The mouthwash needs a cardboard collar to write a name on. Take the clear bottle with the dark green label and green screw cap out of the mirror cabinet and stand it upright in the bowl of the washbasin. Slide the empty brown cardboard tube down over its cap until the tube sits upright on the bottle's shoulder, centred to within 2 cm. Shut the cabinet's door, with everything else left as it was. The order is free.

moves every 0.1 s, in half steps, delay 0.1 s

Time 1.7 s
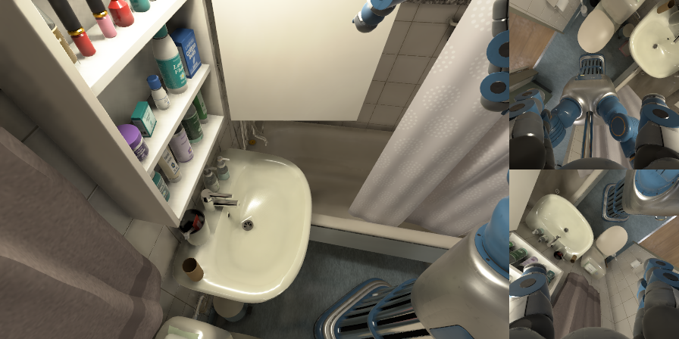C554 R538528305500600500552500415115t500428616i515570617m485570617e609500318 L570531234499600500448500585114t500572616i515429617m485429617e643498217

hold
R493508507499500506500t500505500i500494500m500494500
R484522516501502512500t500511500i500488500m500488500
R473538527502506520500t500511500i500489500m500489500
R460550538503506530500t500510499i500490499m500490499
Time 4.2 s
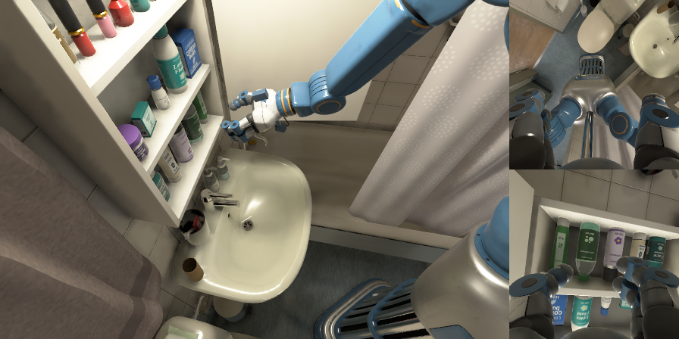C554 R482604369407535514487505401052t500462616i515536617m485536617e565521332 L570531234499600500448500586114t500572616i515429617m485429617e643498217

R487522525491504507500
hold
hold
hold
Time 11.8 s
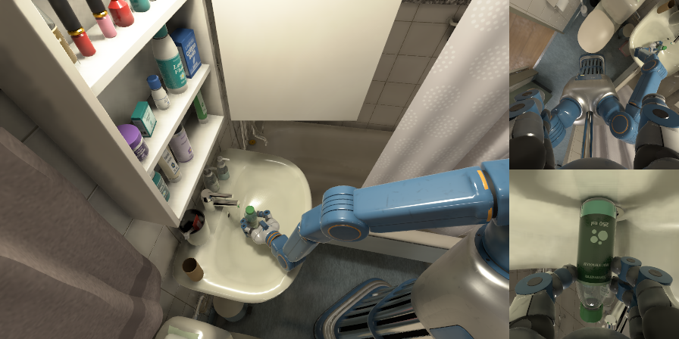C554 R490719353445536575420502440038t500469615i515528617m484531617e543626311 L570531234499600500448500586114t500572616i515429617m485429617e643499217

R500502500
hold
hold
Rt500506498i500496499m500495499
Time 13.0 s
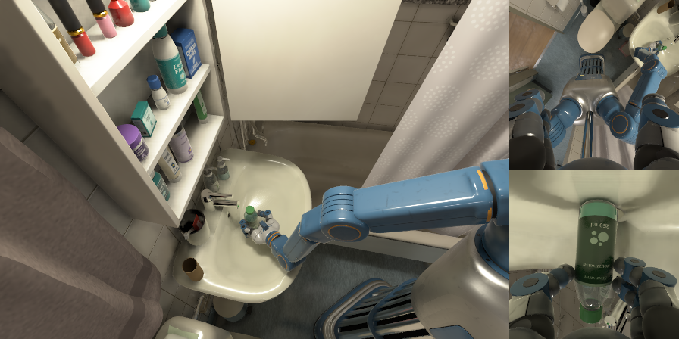C554 R490719353445537575420502440055t500461616i515537617m484539617e543626311 L570531234499600500448500586114t500572616i515429617m485429617e643499217

Rt500498500m501501500
hold
hold
R512486485t500498500i500503500m500502500
R521472468
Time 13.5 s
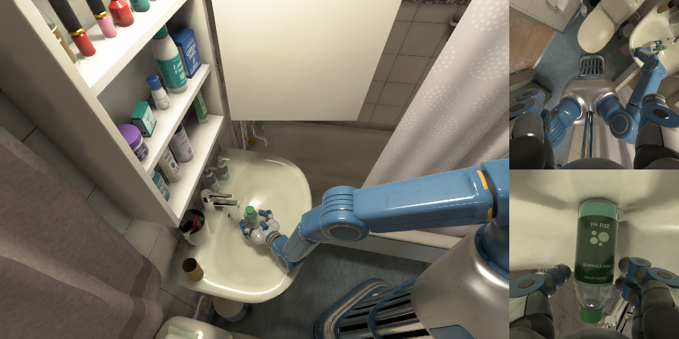C554 R492717351445537575420502440059t500459616i515540617m485540617e542624311 L570531234499600500448500586114t500572616i515429617m485429617e643499217

R523462456498498498500
R519456450498496496500e470440495
R502448446495488491500t500499500e467430490
R482444446491482487500e467418490
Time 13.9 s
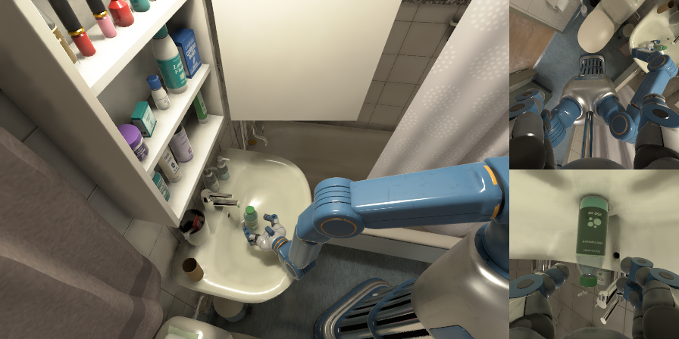C554 R494709341443540571423503436061t500458616i515541617m485541617e535611309 L570531234499600500448500586114t500572616i515429617m485429617e643499217

R466444444490476485500e473414493
R458446445490474483500
R453446447488472481500
R453446449488472481500
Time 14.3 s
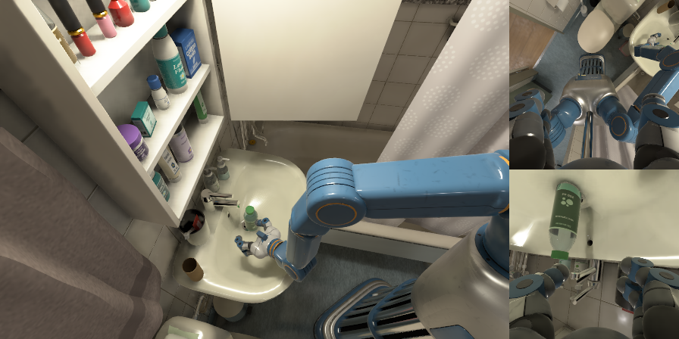C554 R486697329437554556437507422062t500457616i515541617m485541617e530592307 L570531234499600500448500586114t500572616i515429617m485429617e643498217

R453444449488472483500
R453446449488474483500
R453446449488474481500e503424506
R453446449488472481500
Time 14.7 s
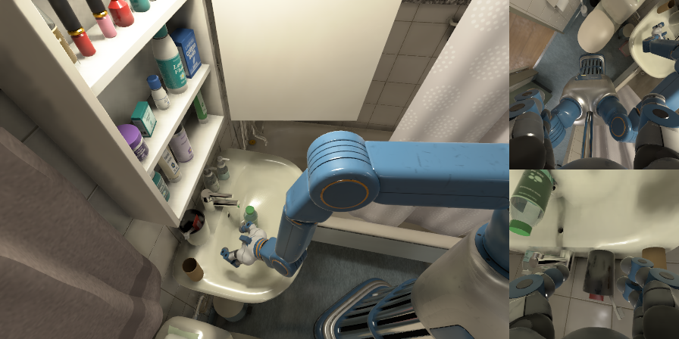C554 R475685318436567537455507411062t500457616i515541617m485541617e529575307 L570531234499600500448500586114t500572616i515429617m485429617e643498217

R453446449488472483500
R453446449488472483500
R457450451488474483500
R460454456490478483500
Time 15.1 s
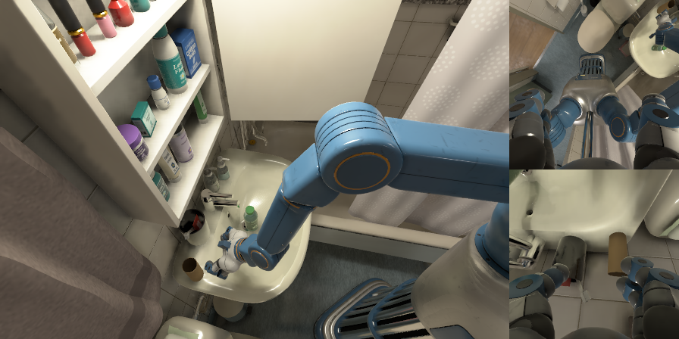C554 R464673305440579516478503403062t500457616i515541617m485541617e531562305 L570531234499600500448500586114t500572616i515429617m485429617e643498217

R469466467491482487500
R480476478495488493500
R493490491
R498496498
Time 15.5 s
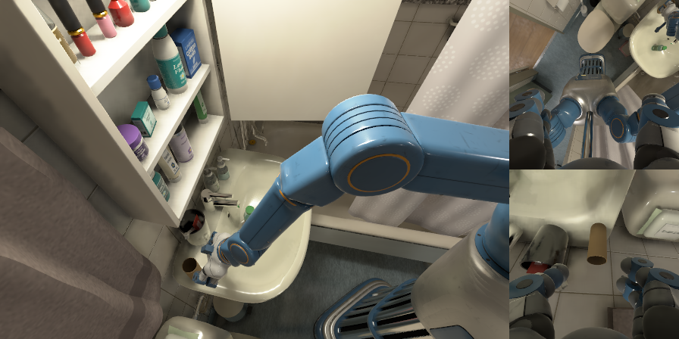C554 R461669301443582509485501401062t500457616i515541617m485541617e532558301 L570531234499600500448500586114t500572616i515429617m485429617e643498217

R500500500498500500500
hold
hold
R486520503
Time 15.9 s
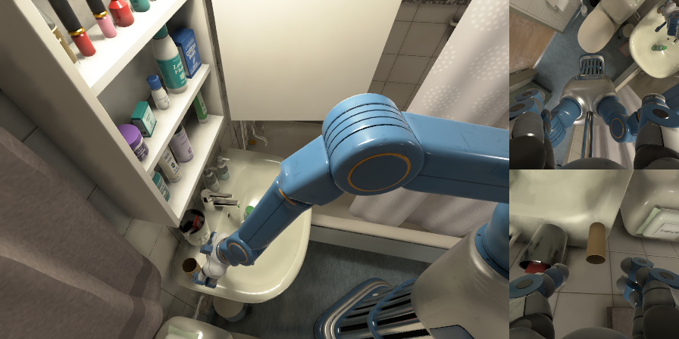C554 R460669301443582508485500401062t500457616i515541617m485541617e532558302 L570531234499600500448500586114t500572616i515429617m485429617e643498217

R470542503498500502500
R464554502496500502500
R461552504496500502500
R466546502
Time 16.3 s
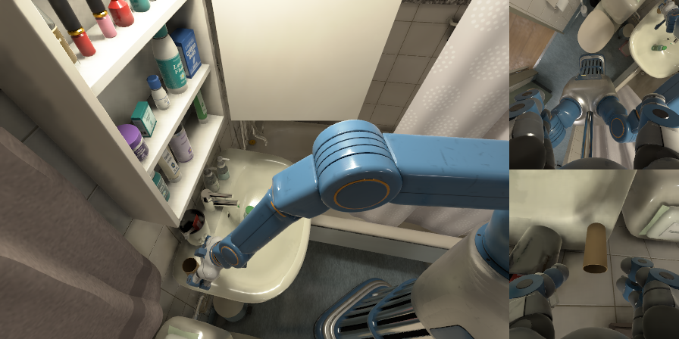C554 R452680302443582507485497401062t500457616i515541617m485541617e529572300 L570531234499600500448500586114t500572616i515429617m485429617e643498217

R472540503500500502500
R476536501
R478532502
R486518501
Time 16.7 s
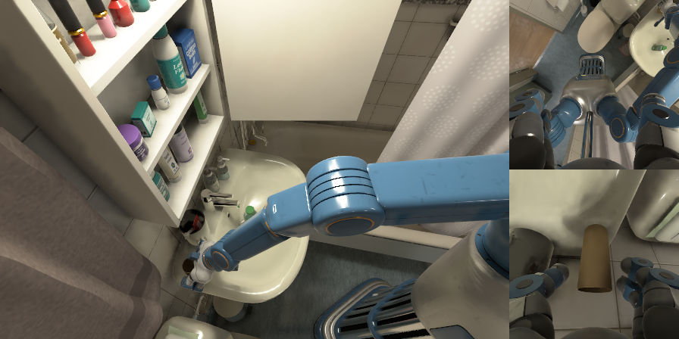C554 R447687302442581507485497401062t500457616i515541617m485541617e529584296 L570531234499600500448500586114t500572616i515429617m485429617e643498217

hold
hold
hold
hold
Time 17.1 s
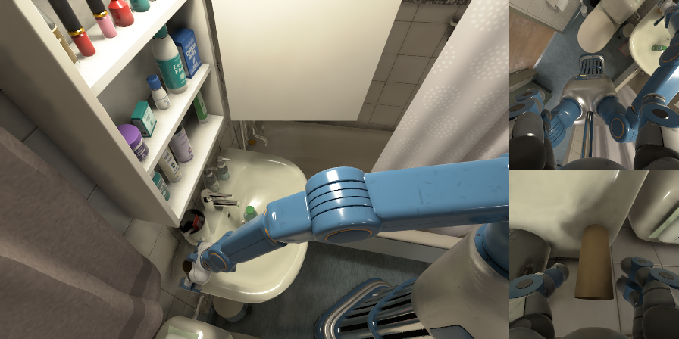C554 R447688302442581507485497401062t500457616i515541617m485541617e529586295 L570531234499600500448500586114t500572616i515429617m485429617e643498217

hold
Rt500505500i500495500m500494500
Rt500511500i500489500m500489500
Rt500512500i500488500m500488500
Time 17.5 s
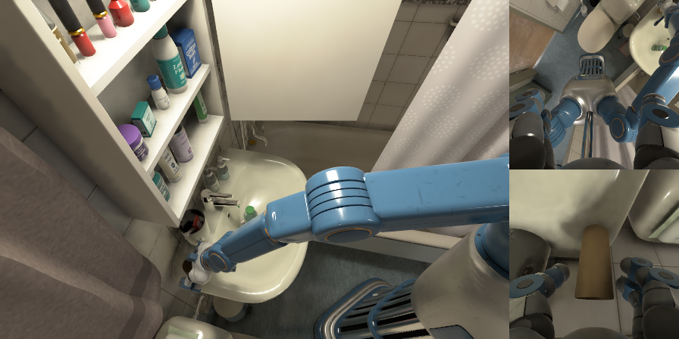C554 R447688302442581507485497401050t500463616i515536617m485535617e529586295 L570531234499600500448500586114t500572616i515429617m485429617e643498217

Rt500511500i500488500m500489500
Rt500502500i500499500m500498500
Rt500503499i500498499m500497499
R504490500
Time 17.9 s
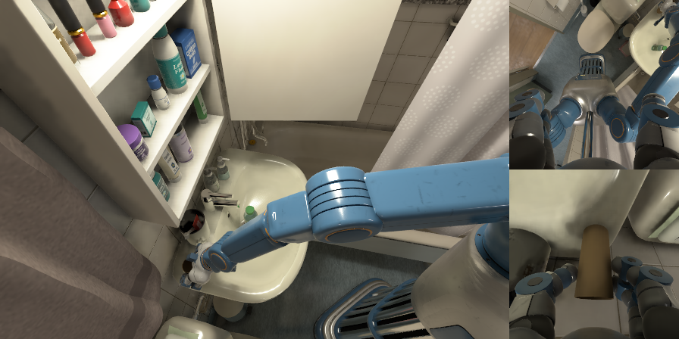C554 R447688302442581507485497401040t500468616i515530617m485531618e529586295 L570531234499600500448500586114t500572616i515429617m485429617e643498217

R514470499t500504499i500497500m500495499
R529462507
R548468519i500498500e505438565
R565478533e513444588
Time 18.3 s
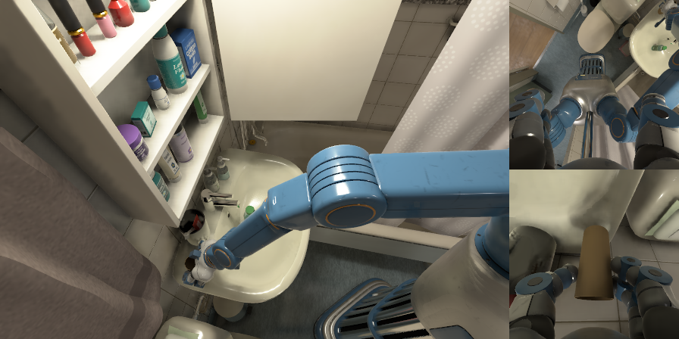C554 R455681305442581507485498401037t500470616i515528617m484530618e529575303 L570531234499600500448500586114t500572616i515429617m485429617e643498217

R576484542t500504499e520452597
R584488547
R583490551
R578494557500502500500
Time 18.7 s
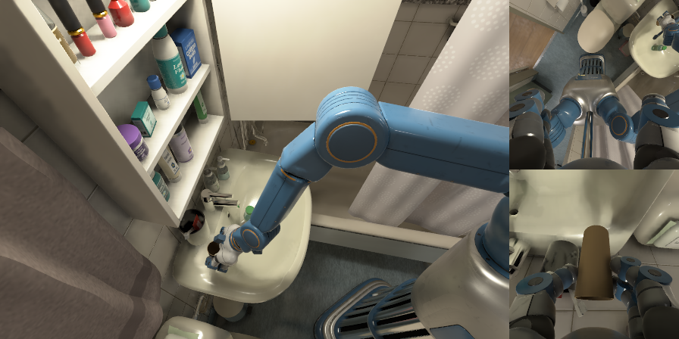C554 R470679314442581507485498401037t500470615i515528617m484530618e534565323 L570531234499600500448500586114t500572616i515429617m485429617e643498217

R571496566
R560502575500504498500t500503499m502495498e535492572
R547506585500506498500
R533510590500508498500
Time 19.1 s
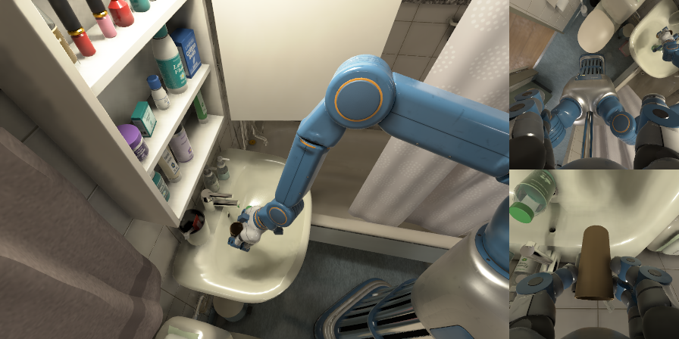C554 R484679333443582509481498402037t500470616i515528617m485530617e541563338 L570531234499600500448500586114t500572616i515429617m485429617e643498217

R519512586500508498500
R510510573502506498500
R508508555502506498500
R505506533
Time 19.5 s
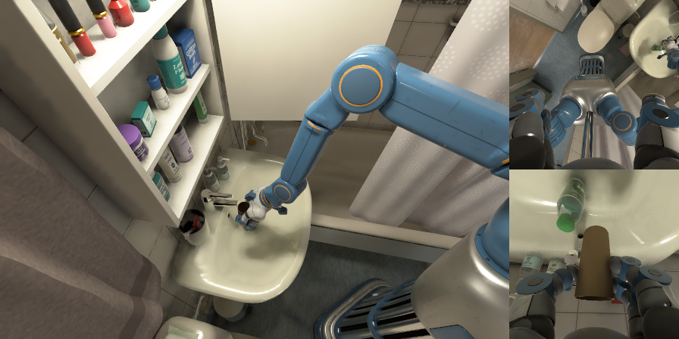C554 R486681346444582513477499403037t500470616i515528617m485530617e545565345 L570531234499600500448500586114t500572616i515429617m485429617e643498217

R503502514
hold
hold
hold
R506502519500500498500
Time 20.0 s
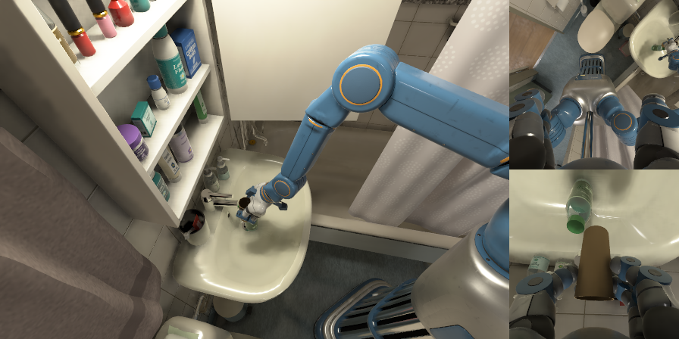C554 R487681348445582513476499403037t500470616i515528617m485530617e546565346 L570531234499600500448500586114t500572616i515429617m485429617e643498217

R510504537500500496500
R511504543
R510506537498500498500
R508514523
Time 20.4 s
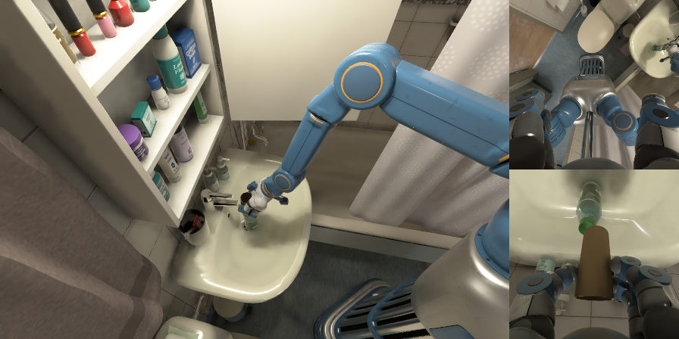C554 R488682355446583513476500403037t500470616i515528617m485530617e549566350 L570531234499600500448500586114t500572616i515429617m485429617e643498217

R501518508
R500522500
R500522498
R502522500
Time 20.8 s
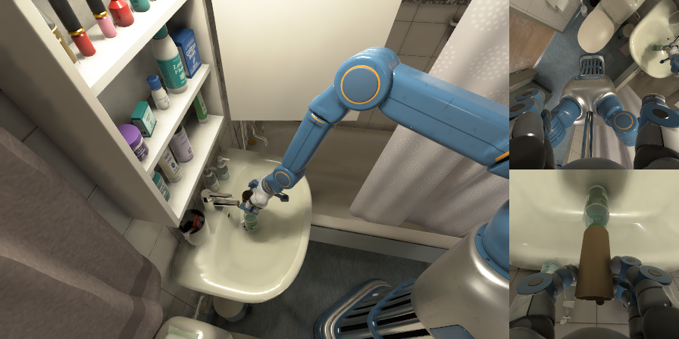C554 R489687357447584512476499403037t500470616i515528617m485530617e549571351 L570531234499600500448500586114t500572616i515429617m485429617e643498217

R502522500i499498499
R500520500e500520502
R500518500e502520504
R502512498e500514502
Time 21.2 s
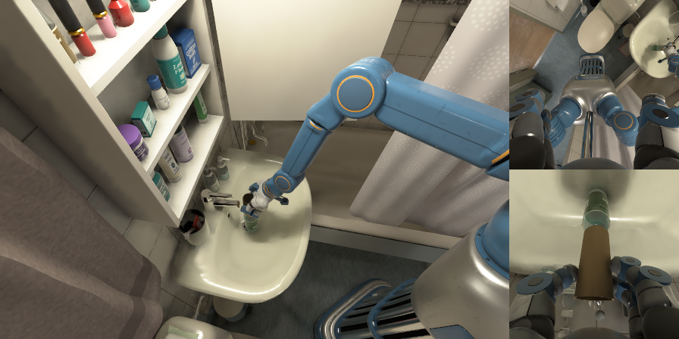C554 R489692357447584513476500403036t500470615i515527616m485529617e548575351 L570531234499600500448500586114t500572616i515429617m485429617e643499217

Re500504500
R500502500
hold
Rt500502499i499500500m502497499
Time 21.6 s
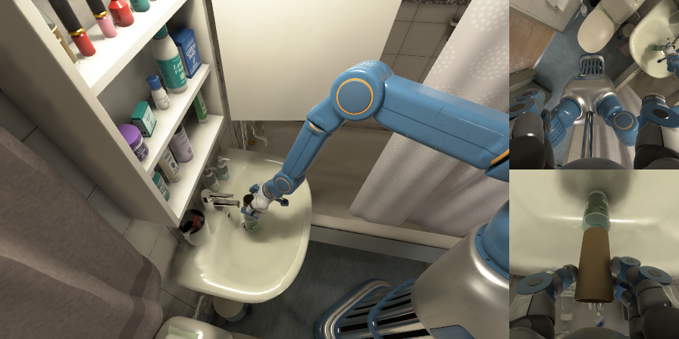C554 R489692357447584513476500403036t500470615i515527616m484529617e548575351 L570531234499600500448500586114t500572616i515429617m485429617e643499217

Rt500501500i499500500m501499500
Rt500499500i500501500m500501500
Rt500499500i500501500m500501500
Rt500498500i500502500m500502500
Rt500497500i500503500m500502500
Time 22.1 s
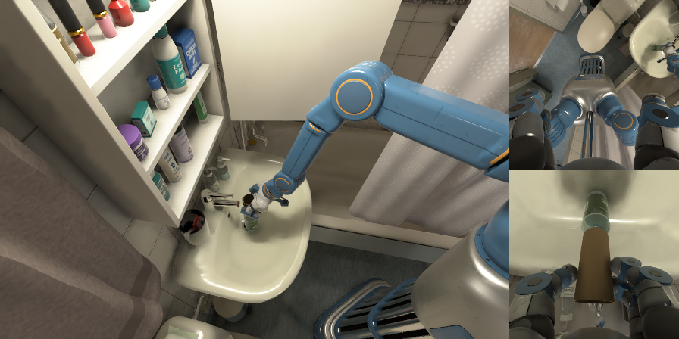C554 R489692357447584513476500403040t500468616i515529616m484531617e548576351 L570531234499600500448500586114t500572616i515429617m485429617e643499217

Rt500494500i500506500m500506500
Rt500489500i500512501m501511500
Rt500487500i500514501m501513500
hold
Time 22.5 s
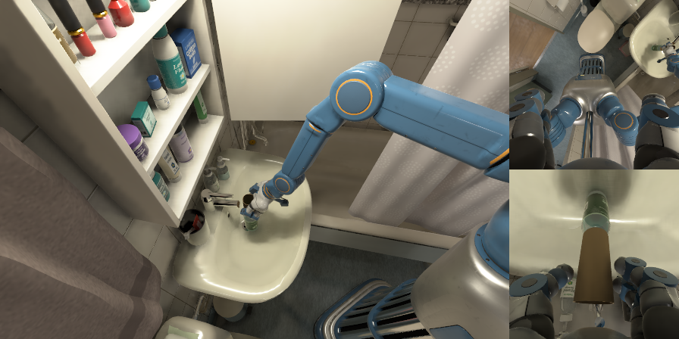C554 R489692357447584513476499403058t500459616i515538617m485539617e548576351 L570531234499600500448500586114t500572616i515429617m485429617e643499217

Ri500507500
hold
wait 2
Ri500501500
R502498500
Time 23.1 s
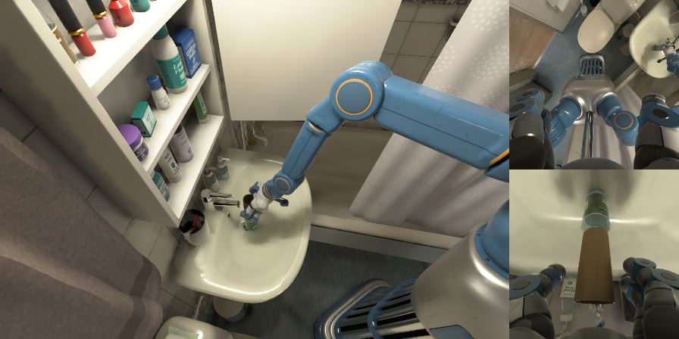C554 R489692357447584513476499403070t500453616i515545617m485545617e548576351 L570531234499600500448500586114t500572616i515429617m485429617e643499217

R504494498
R512482497
R521466494
R529456493
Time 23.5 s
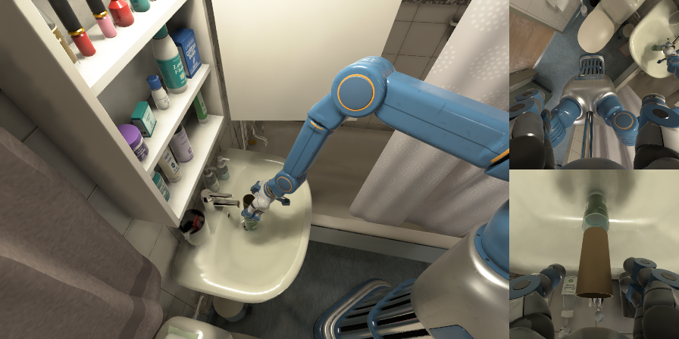C554 R492687356447584513476499403070t500453616i515545617m485545617e549571352 L570531234499600500448500586114t500572616i515429617m485429617e643499217

R537450492e517448508
R543448491e521446508
R543450491e523444507
R537460492e520458504
